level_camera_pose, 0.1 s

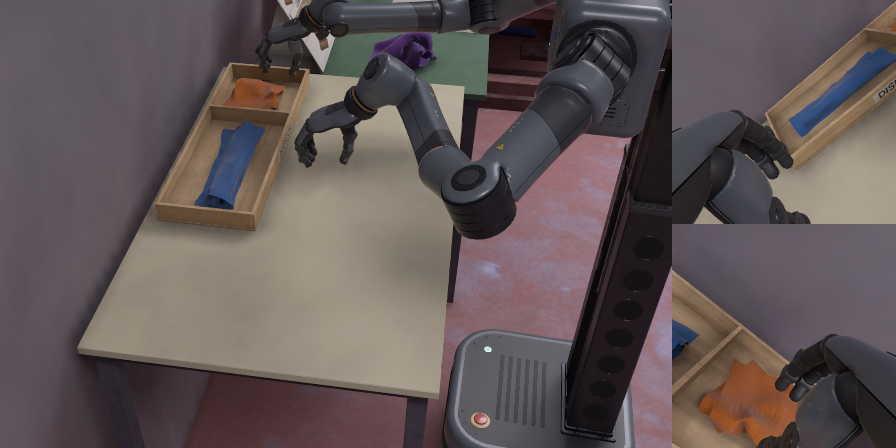R -137 1015 1779, -14 99 3, -98 -14 16, 48, tips 17 15 124, 26 79 125, 6 79 124, -15 79 121. L -16 937 1311, -3 100 0, 98 3 -20, 45, tips 17 -16 124, 26 -78 125, 6 -78 125, -15 -78 121. Base. Camera 1120, 0 65 76, 100 0 0
R466754695486599503402486516048t500500500i500500500m500500500r500500500 L496734578497600500598503480045t500500500i500500500m500500500r500500500 B500500500

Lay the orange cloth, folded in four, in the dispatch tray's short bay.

R475747693491600502402491516060t500493500i500506500m500505500r499506500
